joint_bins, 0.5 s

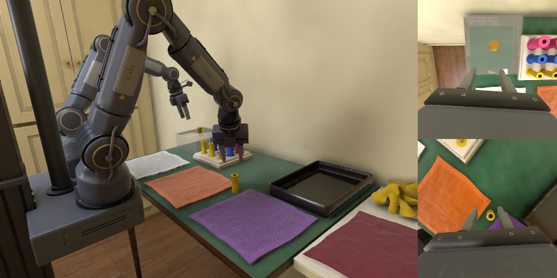R joints 5 19 -9 113 1 33 -61, 451 -255 117, 25 24 -94, 70 -71 0, 45. L joints -5 34 -9 79 -16 52 -1, 595 255 178, 26 -2 -97, -9 -100 0, 53. Torso joints 494. Base. Camera -96 -868 412, 57 77 -27, 79 -61 -7

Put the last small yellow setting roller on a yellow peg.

151 148 135 134 139 101 102 105 128 128 128 128 128 128 128 123 128 128 128 128
